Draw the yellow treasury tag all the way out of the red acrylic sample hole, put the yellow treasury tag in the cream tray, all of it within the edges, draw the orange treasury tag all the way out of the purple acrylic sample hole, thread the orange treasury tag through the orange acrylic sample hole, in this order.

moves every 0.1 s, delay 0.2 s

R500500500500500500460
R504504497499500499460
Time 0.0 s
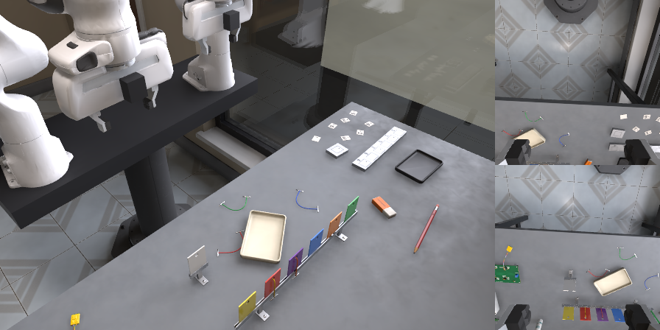C540 R451591391500600500566500575080e353514457 L487593475500600500566500575080e469514591

R512511492499500499460
R520519486498501498500
R527526481496501496500
R532530478496501495464
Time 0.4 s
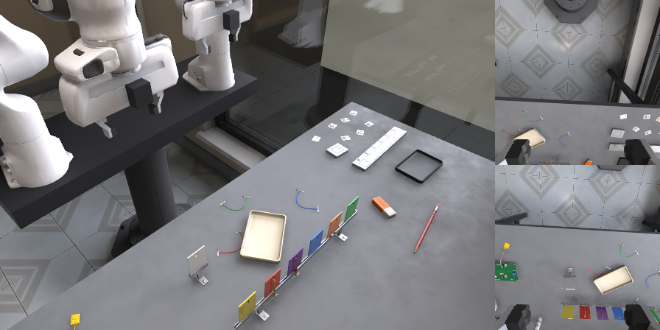C540 R454594389501600499566500575070e356514456 L487593475500600500566500575080e469514591

R535532477496501495500
R535532476495501495500
R534532476495501494500
R535532476495501494500
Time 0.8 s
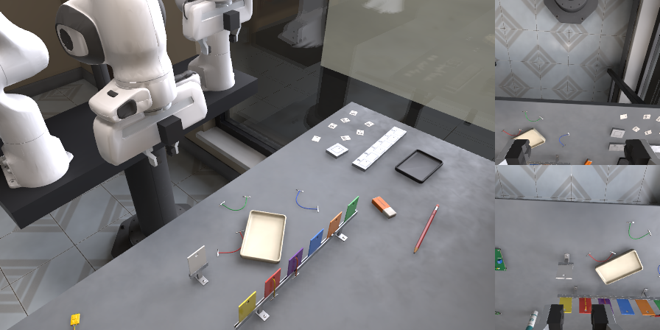C540 R468607379507600493567500574023e369516446 L487593475500600500566500575080e469514591

R535533476495501494500
R536532476495501494500
R535532476495501495500
R535532476495501495500
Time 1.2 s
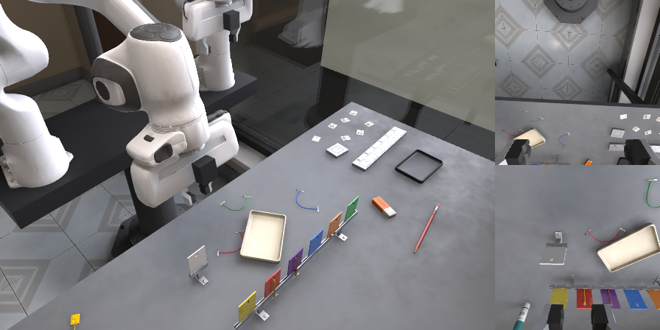C540 R484621369514598487569500573023e383522434 L487593475500600500566500575080e469514591

R535532476494501494500
R533532477495501494500
R530530479495501495500
R526527480496501496500
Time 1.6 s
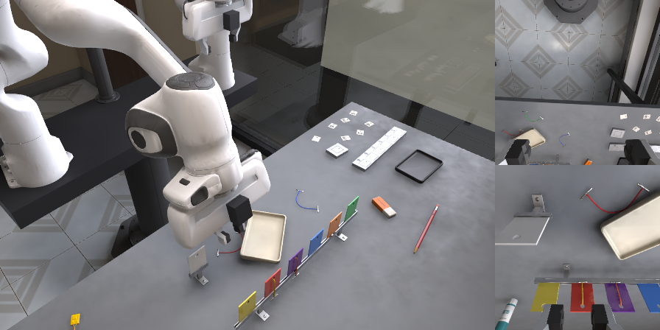C540 R499635358520596480570500571023e398534425 L487593475500600500566500575080e469514591

R522526483
R517522486
R513518489
R508511493
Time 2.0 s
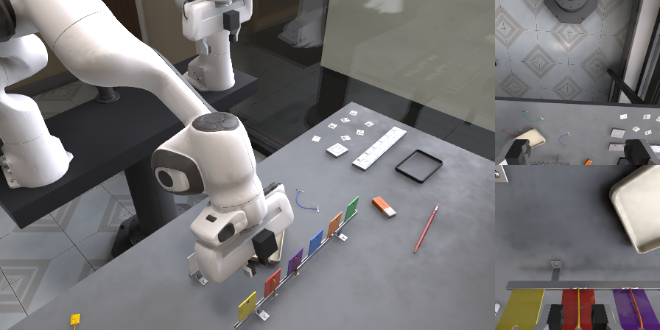C540 R510647350523594477571500571023e408548418 L486593475500600500566500575080e469514591

hold
hold
hold
hold
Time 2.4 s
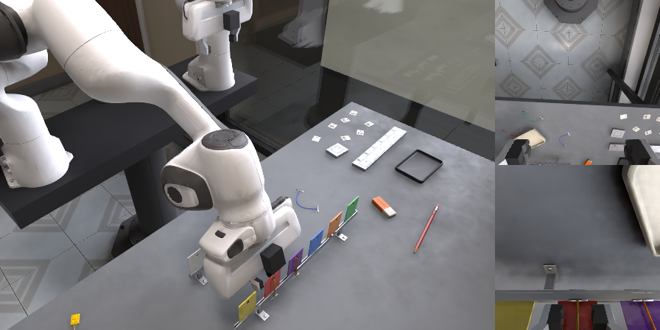C540 R512651348524594476571500571023e412554416 L487593475500600500566500575080e469514591

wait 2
R501500499500499500483
R501500498
R501501497
hold
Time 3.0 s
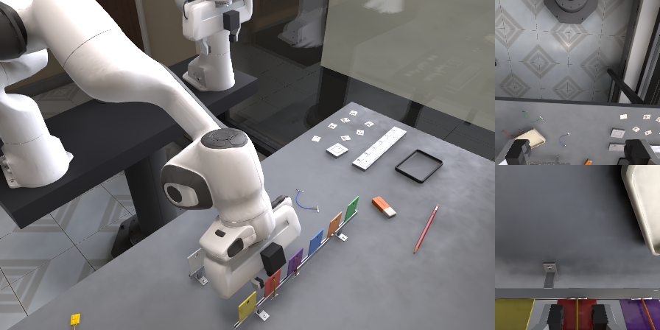C540 R513651348524594476570500571023e412554416 L487593475500600500566500575080e469514591

R501500499
hold
hold
hold
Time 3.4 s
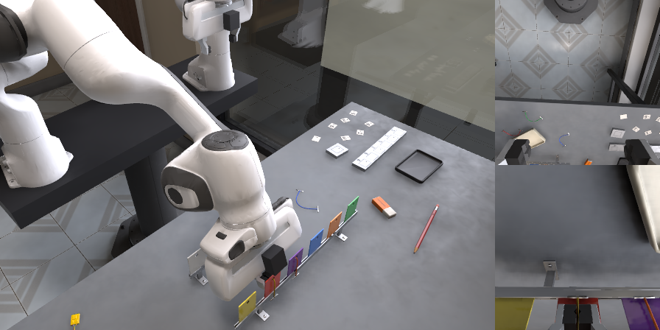C540 R513651347524594476570500571002e412555415 L486593475500600500566500575080e469514591

hold
hold
R500500500500500500495
hold
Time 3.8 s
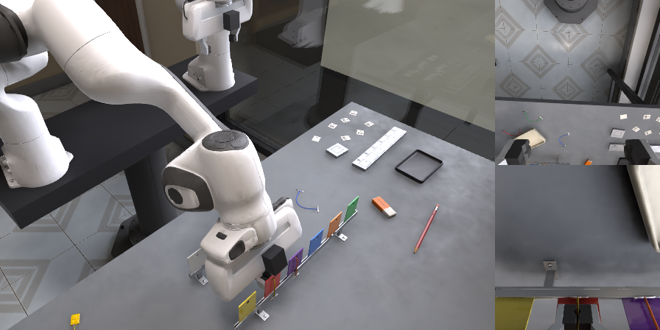C540 R513651347524594476570500571002e412555415 L487593475500600500566500575080e469514591

hold
hold
hold
hold
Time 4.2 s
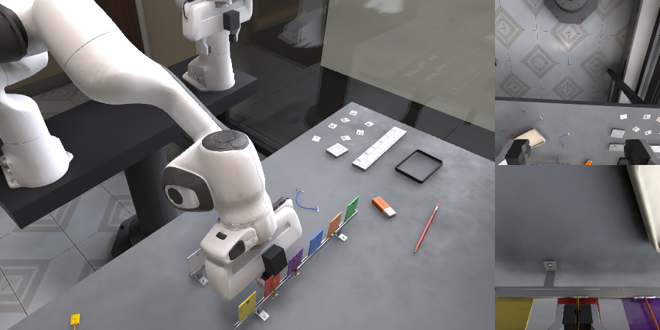C540 R513651347524594476570500571001e412555415 L487593475500600500566500575080e469514591

hold
hold
hold
R499497501
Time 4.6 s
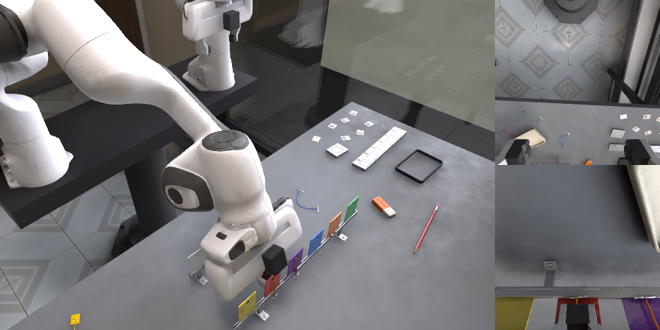C540 R513651347524594476570500571000e412555415 L487593475500600500566500575080e469514591

R498493502
R498491502
R500492501
R500495500
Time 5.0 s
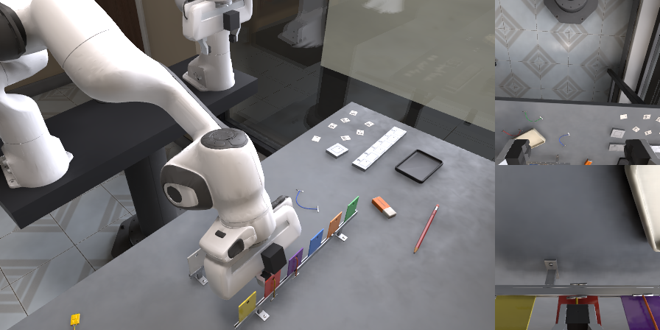C540 R512650347524594476570500571000e411554416 L487593475500600500566500575080e469514591

R501495499
R501494498
R502495498
R501497499
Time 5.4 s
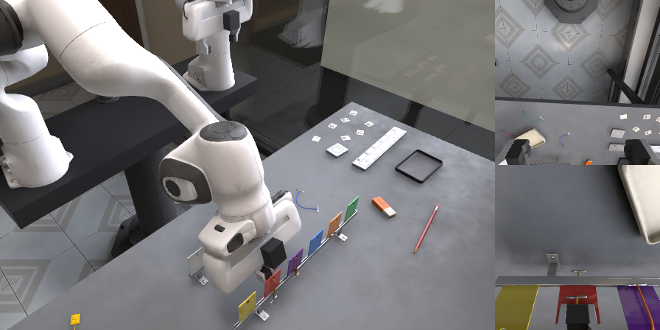C540 R512647347524594476570500571000e411552416 L486593475500600500566500575080e469514591

hold
hold
hold
R500500500500500500523
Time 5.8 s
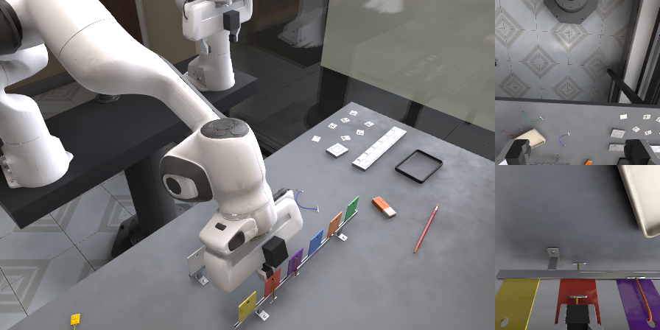C540 R513646347524594476570500571000e410552416 L487593475500600500566500575080e469514591

hold
hold
hold
hold
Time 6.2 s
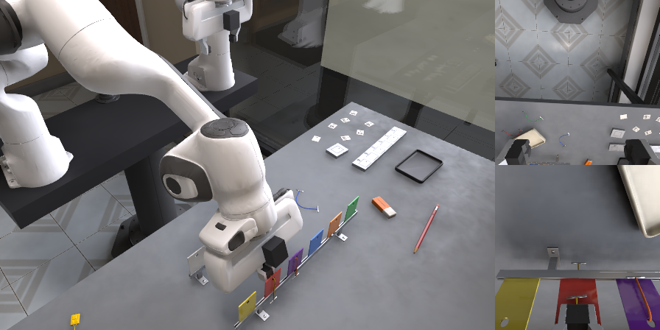C540 R513646347524594476570500571000e410552416 L487593475500600500566500575080e469514591

hold
hold
hold
hold
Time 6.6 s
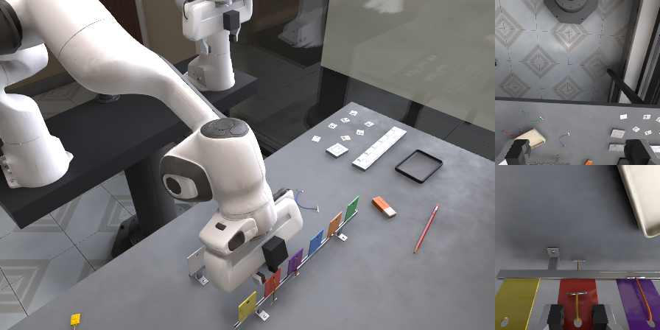C540 R513646347524594476570500571023e410552416 L487593475500600500566500575080e469514591

hold
hold
hold
hold
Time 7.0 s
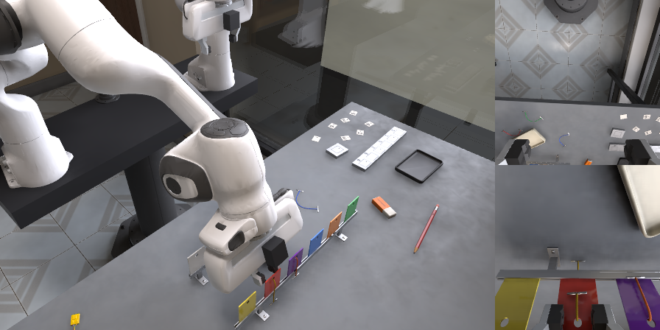C540 R513646347524594476570500571023e410552416 L487593475500600500566500575080e469514591

hold
hold
hold
hold
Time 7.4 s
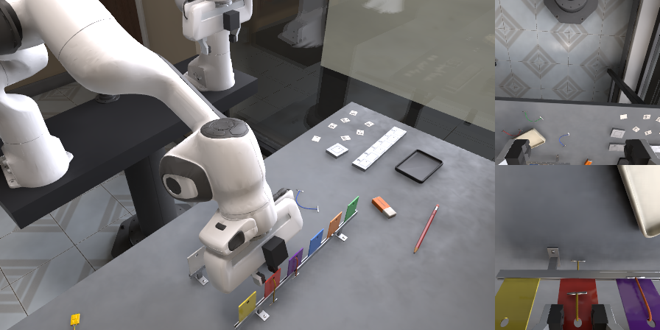C540 R513646347524594476570500571023e410552416 L487593475500600500566500575080e469514591

hold
R500502500503500503500
R500504500506500506500
R500507499509500509500
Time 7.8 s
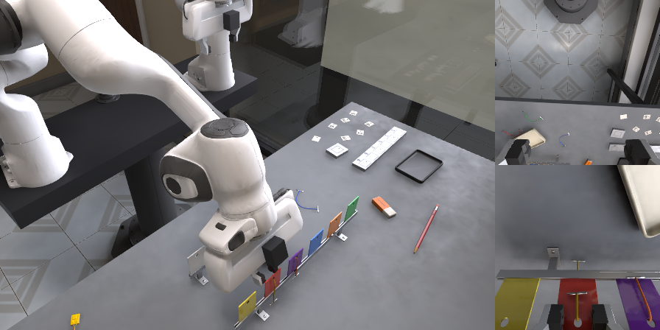C540 R513646347524594476570500571023e410552416 L487593475500600500566500575080e469514591

R499508500510500510500
R499507501510500509500
R499505501508500508500
R500505500505500505500
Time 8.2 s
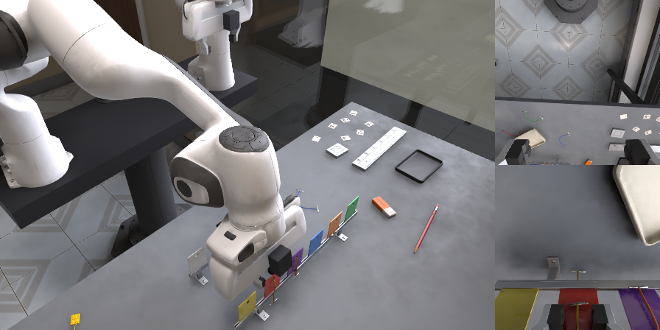C540 R513649347512598488570500571023e412558413 L487593475500600500566500575080e469514591

R501505500502500503500
R499505498501500501500
R499503497
R497503497500501500500
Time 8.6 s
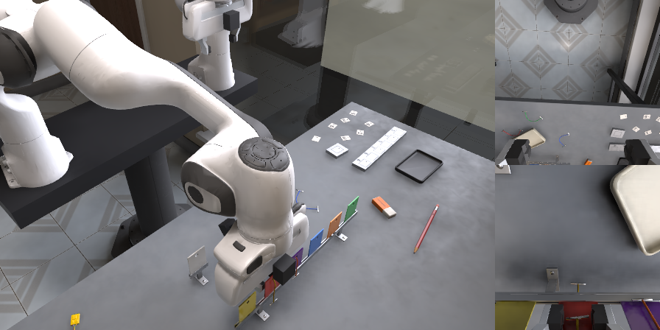C540 R513651347504600496570500571023e415564411 L486593475500600500566500575080e469514591

R498501498500502500500
R497500499499505499500
R497500499498507499500
R497500501498508499500
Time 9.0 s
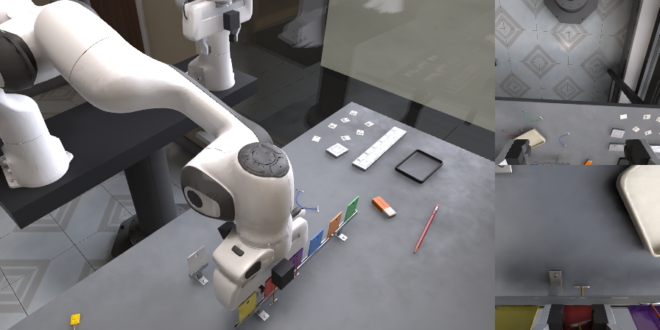C540 R512652346504600497571500570023e415565411 L487593475500600500566500575080e469514591

R497500500498509499500
R497499500498509498500
R499500502497509498500
R499501502496510498500
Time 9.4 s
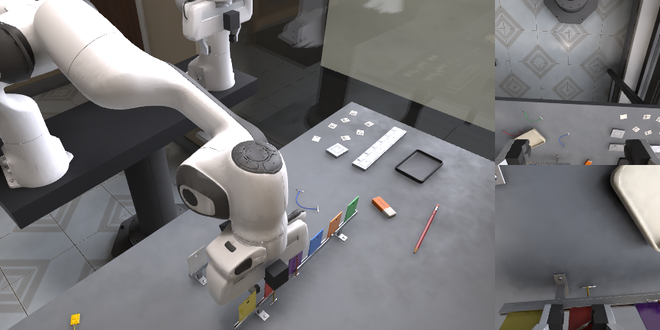C540 R511652346505600494578500562023e414562412 L487593475500600500566500575080e469514591

R499500501496510497500
R499500501497508498500
R499499501497506499500
hold
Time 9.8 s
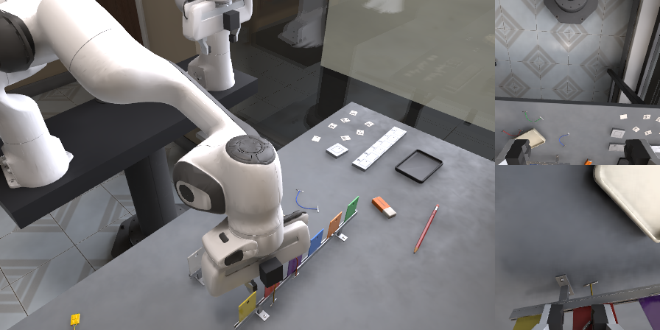C540 R510652346507599487588500548023e414559415 L487593475500600500566500575080e469514591

R500500500500501500500
hold
R500501500500500500500
hold
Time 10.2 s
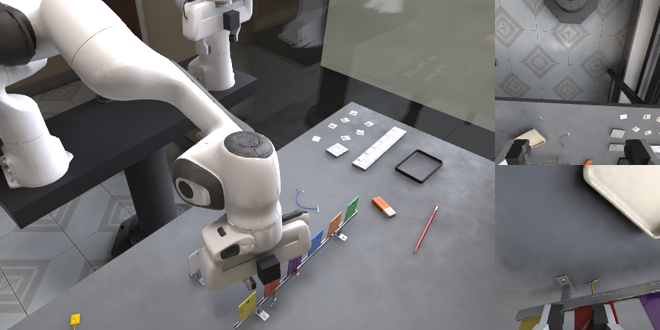C540 R510652347507599485590500543023e414558416 L487593475500600500566500575080e469514591

hold
R499500500500500500477
hold
hold
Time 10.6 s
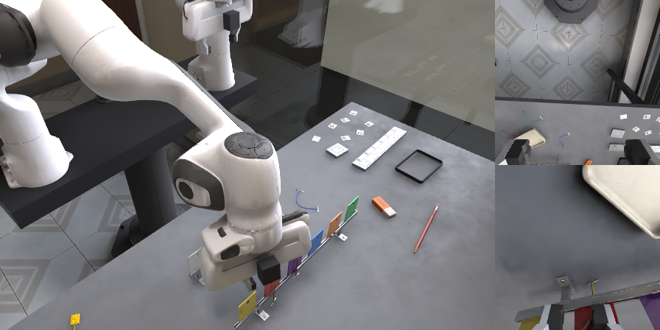C540 R510652347508599485590500543023e414558416 L487593475500600500566500575080e469514591

hold
hold
hold
hold
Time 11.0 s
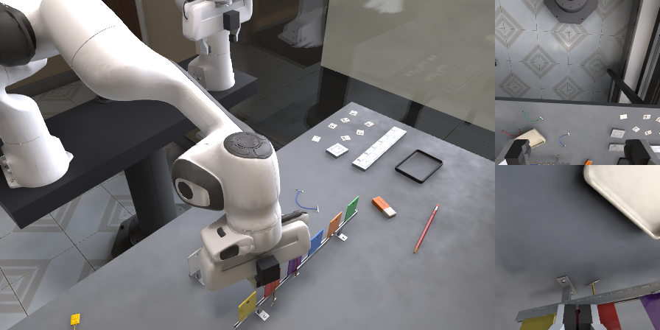C540 R510652347508599485590500543001e414558416 L487593475500600500566500575080e469514591

hold
hold
hold
hold
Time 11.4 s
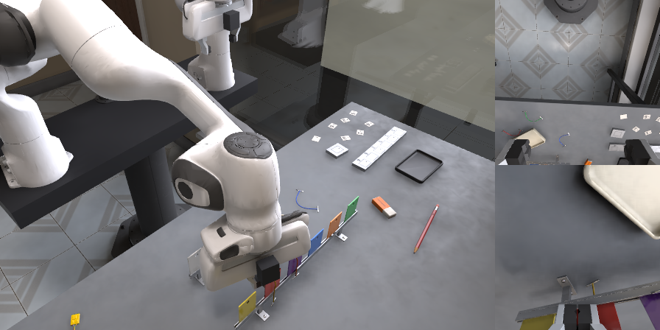C540 R510652347508599485590500543001e414558416 L487593475500600500566500575080e469514591

hold
hold
hold
hold
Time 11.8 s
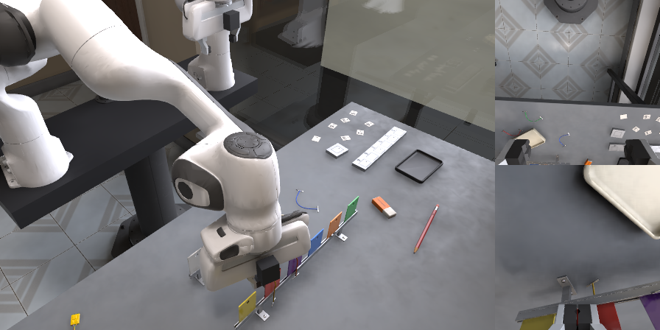C540 R510652347508599485590500543001e414558416 L487593475500600500566500575080e469514591

hold
R500498501502497501500
R499497503504494503500
R499495505506491505500
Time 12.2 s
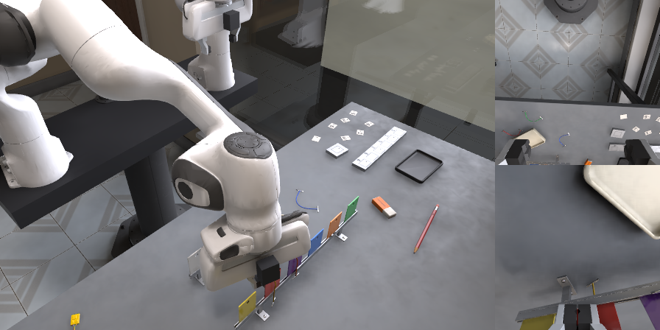C540 R510652347508599485590500543001e414558416 L487593475500600500566500575080e469514591

R500495507508489506500
R500495505509488506500
R500495503509488506500
R501496502508489505500
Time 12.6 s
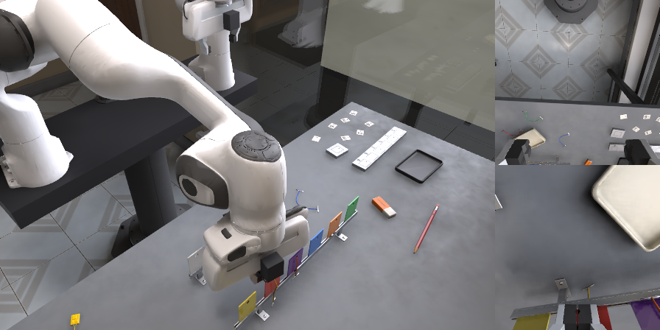C540 R509650349502600494584502554001e414559414 L487593475500600500566500575080e469514591

R501496501507491505500
R500498501506493504500
R501499501504496503500
R500499500502498501500
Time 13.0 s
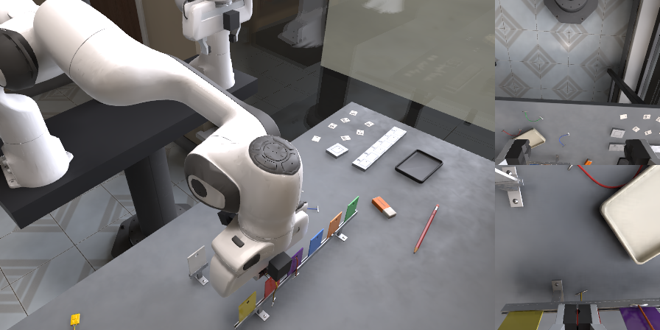C540 R509648350494600505573501568001e415566411 L486593475500600500566500575080e469514591

hold
hold
hold
R501500499
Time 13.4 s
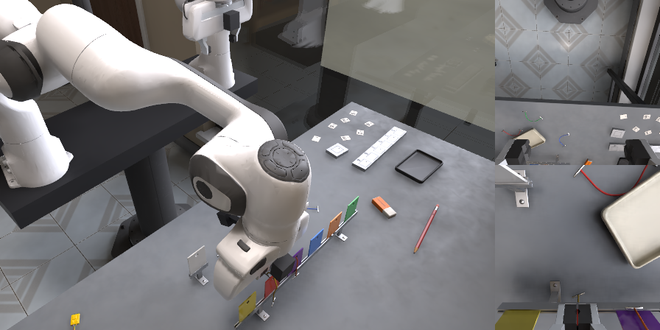C540 R509648350492599509570500571001e416569410 L486593475500600500566500575080e469514591

R503500498
R504501497
R503501497
R503500497
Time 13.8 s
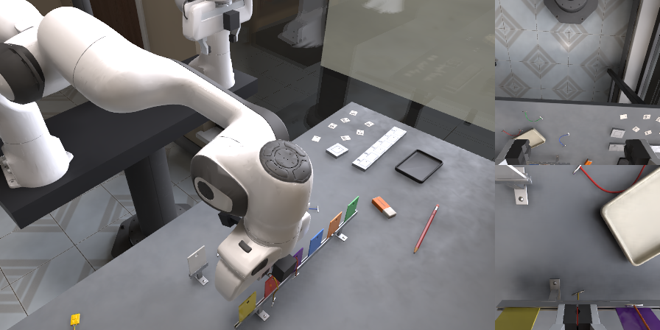C540 R510648350492599509570500571001e416570410 L487593475500600500566500575080e469514591

R503500497
hold
R501501499
hold
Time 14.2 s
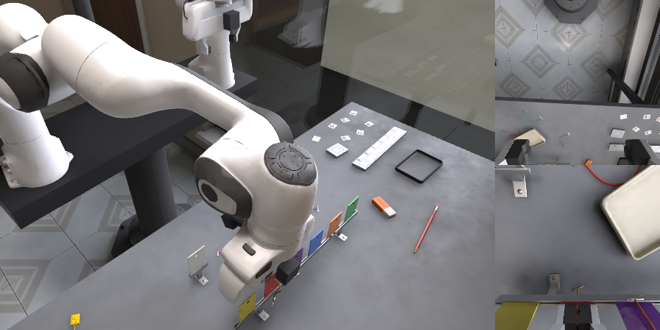C540 R512648348492599509570500571001e418574409 L487593475500600500566500575080e469514591

hold
hold
R500501500500500501513
hold
R500501500500500500500
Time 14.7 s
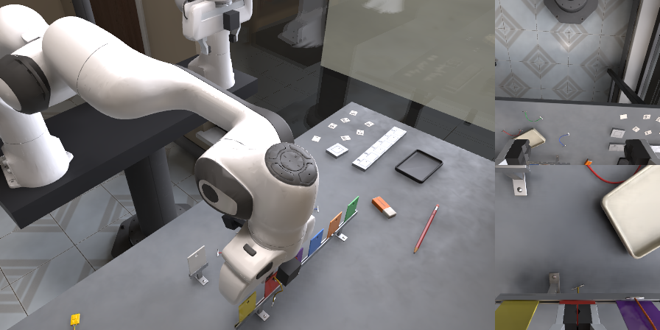C540 R512648348492599509570500571001e418575409 L487593475500600500566500575080e469514591

hold
hold
hold
hold
